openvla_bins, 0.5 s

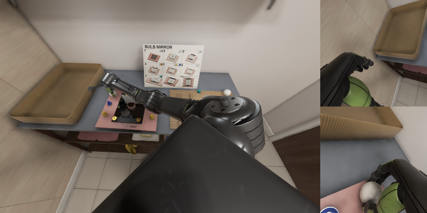R -346 -98 773, -1 55 83, -56 -69 45, 39, tips 15 17 124, 23 70 125, 5 71 124, -10 43 56, -22 42 51. L -488 63 162, 0 57 82, 70 59 -41, 96, tips 15 12 123, 21 -106 124, 4 -106 125, -13 -107 122, -28 -104 102. Base. Head -44 55. Camera 620, 0 -57 -82

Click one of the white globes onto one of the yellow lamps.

127 127 127 128 128 128 136 124 83 143 130 151 133 128 151 134 128 127 130 128 128 129 128 128 128 128 128 128 255 128 128 128 128 128 128 128 128 128 128 128 128 128 128 128 128 128 128 128 128
